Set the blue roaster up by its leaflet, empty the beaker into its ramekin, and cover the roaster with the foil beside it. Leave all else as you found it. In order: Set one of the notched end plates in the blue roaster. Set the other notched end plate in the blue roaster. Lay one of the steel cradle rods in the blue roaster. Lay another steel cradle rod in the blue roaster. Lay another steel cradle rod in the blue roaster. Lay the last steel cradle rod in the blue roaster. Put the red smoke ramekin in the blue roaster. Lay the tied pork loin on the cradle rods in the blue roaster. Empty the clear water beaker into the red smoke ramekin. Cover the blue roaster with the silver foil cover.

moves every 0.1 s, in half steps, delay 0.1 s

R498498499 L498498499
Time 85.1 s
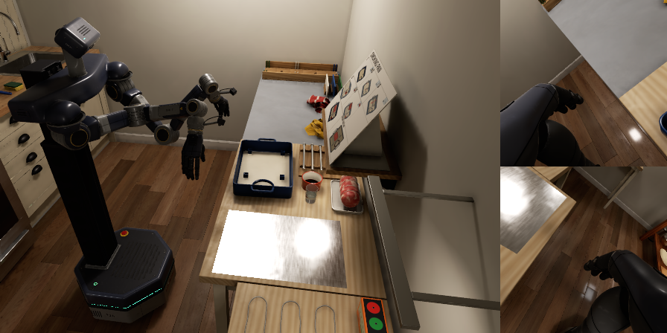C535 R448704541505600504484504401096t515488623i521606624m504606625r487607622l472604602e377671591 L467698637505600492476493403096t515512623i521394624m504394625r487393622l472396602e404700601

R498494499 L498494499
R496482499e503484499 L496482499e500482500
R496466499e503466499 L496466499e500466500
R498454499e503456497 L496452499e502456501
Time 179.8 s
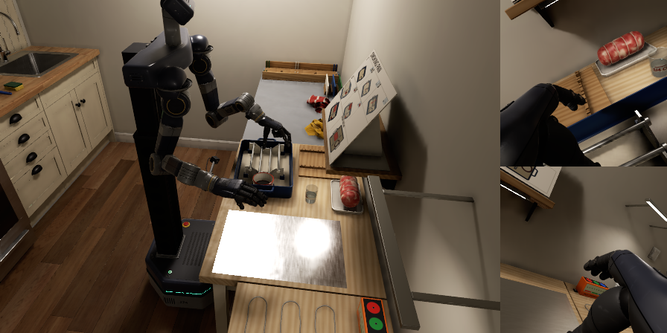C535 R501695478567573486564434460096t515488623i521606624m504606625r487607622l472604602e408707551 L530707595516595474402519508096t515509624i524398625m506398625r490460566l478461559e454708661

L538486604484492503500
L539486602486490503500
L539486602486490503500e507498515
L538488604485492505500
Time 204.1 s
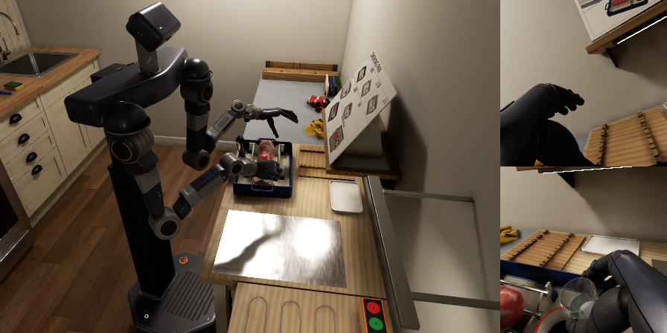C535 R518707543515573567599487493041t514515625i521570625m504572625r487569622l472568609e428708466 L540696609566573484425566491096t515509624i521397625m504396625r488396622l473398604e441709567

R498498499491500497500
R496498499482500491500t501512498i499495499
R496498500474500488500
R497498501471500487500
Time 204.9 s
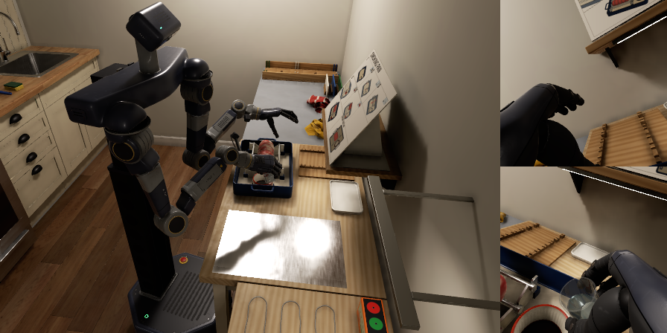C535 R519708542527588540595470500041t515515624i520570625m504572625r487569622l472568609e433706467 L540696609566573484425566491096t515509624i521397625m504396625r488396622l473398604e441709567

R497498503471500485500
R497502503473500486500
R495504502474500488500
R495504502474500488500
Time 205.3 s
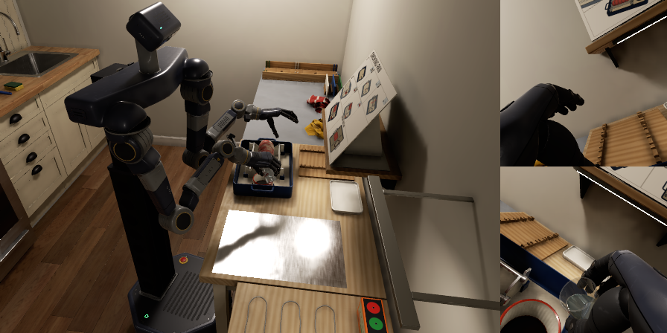C535 R519708542537591519592461508041t515515624i520570625m504572625r487569622l472568609e437705468 L540696609566573484425566491096t515509624i521397625m504396625r488396622l473398604e441709567

R494504504474500488500
R494504504474500488500t499512498i500495499
R496506505474500488500
R496506505474500488500
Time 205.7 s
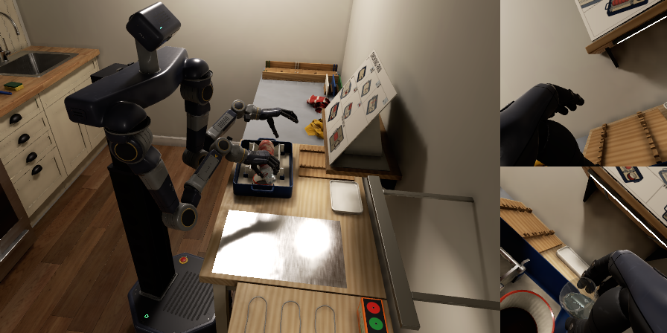C535 R518709542545589502588455516041t515515624i520570625m504572625r487569622l472568609e440704470 L540696610566573484425566491096t515509624i521397625m504396625r488396622l473398604e441709567

R494506504474500488500
R493508506474500488500
R493510506476500489500
R493510506476500489500
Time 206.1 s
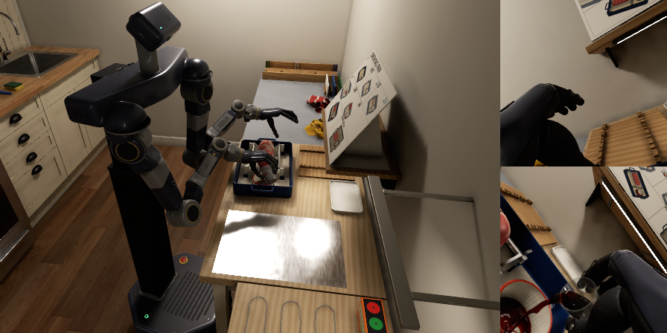C535 R518711543553583484584452526041t515515624i521570625m504572625r487569622l472568609e443703472 L540696610566573484425566491096t515509624i521397625m504396625r488396622l473398604e441709567

R493510506474500488500
R495508507474500488500e520490510
R493506506474500488500
R493504506474500488500
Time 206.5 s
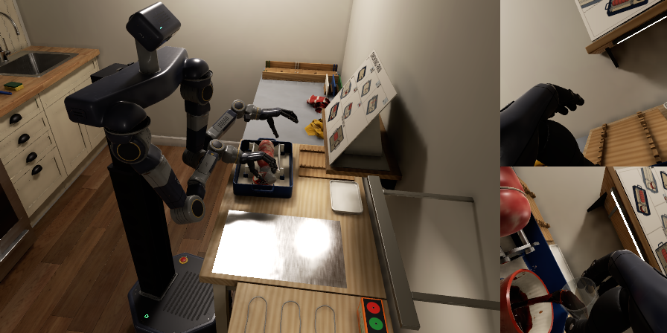C535 R518713544560574469579450535041t515515624i521570625m504572625r487569622l472568609e446701475 L540696610566573484425566491096t515509624i521397625m504396625r488396622l473398604e441709567

R493500508474500488500
R493498508474500488500
R493498506474500488500t498512499
R495498507476500489500
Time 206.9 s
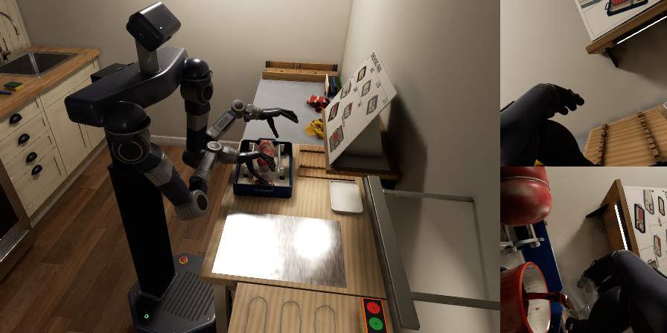C535 R517713546566560456575451545041t515515624i521570625m504572625r487569622l472568609e449699478 L540696610566573484425566491096t515509624i521397625m504396625r488396622l473398604e441709567

R495498507480498490500
R494498504484500492500
R496498500491500495500
hold
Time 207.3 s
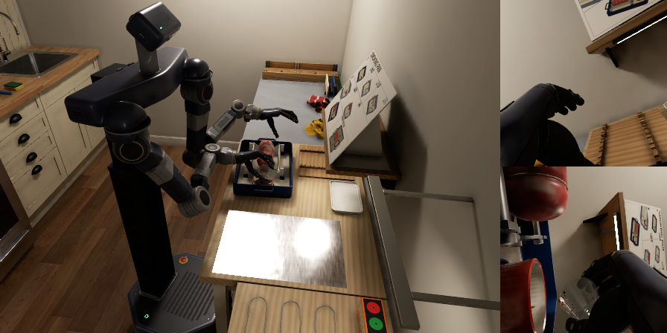C535 R516712547570549448571453552041t514515624i521570625m504572625r487569622l472568609e451698481 L540696610566573484425566491096t515509624i521397625m504396625r488396622l473398604e441709567

hold
hold
hold
hold
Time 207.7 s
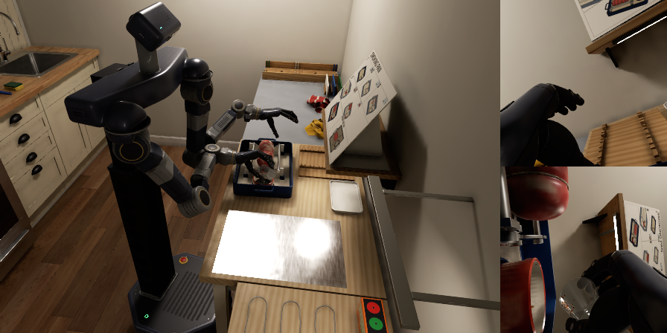C535 R517712547570548448571453552041t514515624i521570625m504572625r487569622l472568609e451698481 L540696609566573484425566491096t515509624i521397625m504396625r488396622l473398604e441709567

hold
hold
hold
hold
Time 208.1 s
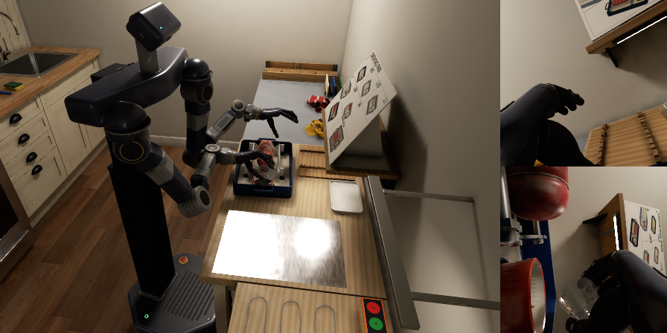C535 R517712547570548448571453552041t514515624i521570625m504572625r487569622l472568609e451698481 L540696610566573484425566491096t515509624i521397625m504396625r488396622l473398604e441709567

hold
hold
hold
hold
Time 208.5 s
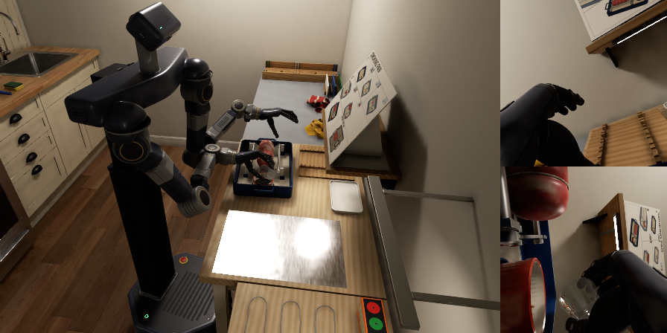C535 R517712547570548448571453552041t514515624i521570625m504572625r487569622l472568609e451698481 L540696610566573484425566491096t515509624i521397625m504396625r488396622l473398604e441709567

hold
hold
hold
hold
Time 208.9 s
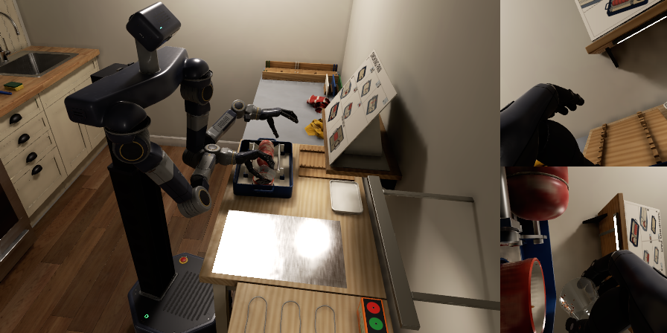C535 R517712547570548448571453552041t514515624i521570625m504572625r487569622l472568609e451698481 L540696610566573484425566491096t515509624i521397625m504396625r488396622l473398604e441709567

Rt500512498i500496499
hold
hold
hold
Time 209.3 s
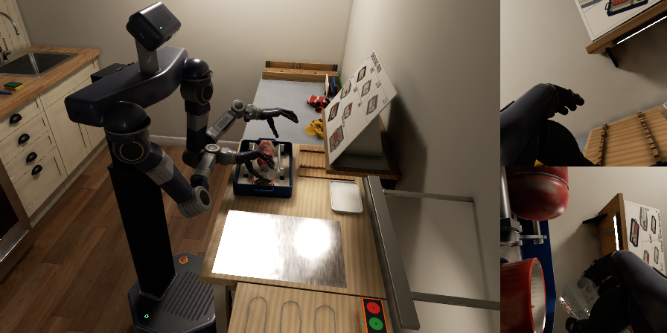C535 R517712547570548448571453552041t515516624i521571625m504572625r487569622l472568609e451698481 L540696610566573484425566491096t515509624i521397625m504396625r488396622l473398604e441709567

hold
hold
R499498497507500503500
R500498494516500508500
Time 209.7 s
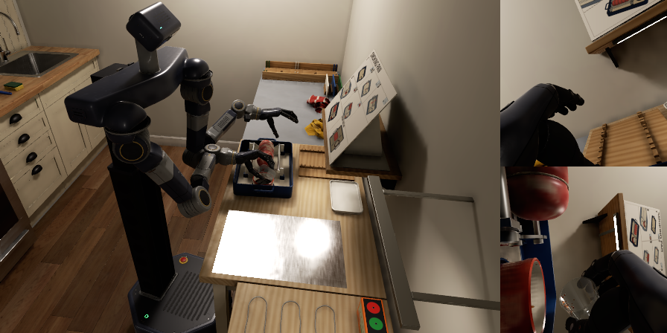C535 R517712547570549448571453552041t515516624i521571625m504572625r487569622l472568609e451698481 L540696610566573484425566491096t515509624i521397625m504396625r488396622l473398604e441709567

R502500490526500512500
R502500488531500514500
R502498488533500514500
R502496488533500514500
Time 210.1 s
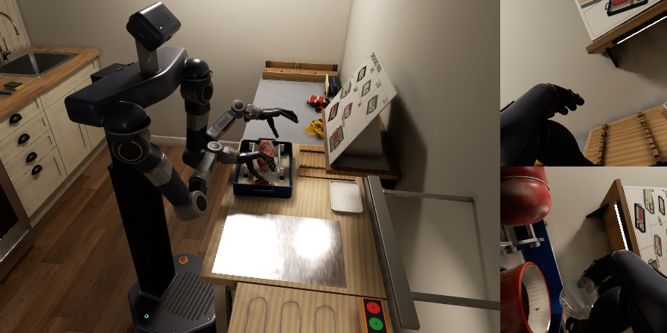C535 R517713545565565460576450542041t515516624i521571625m504572625r487569622l472568609e449700478 L540696609566573484425566491096t515509624i521397625m504396625r488396622l473398604e441709567

R502492490533500514500
R502488490533500514500
R502486490533500514500
R502486488533500514500
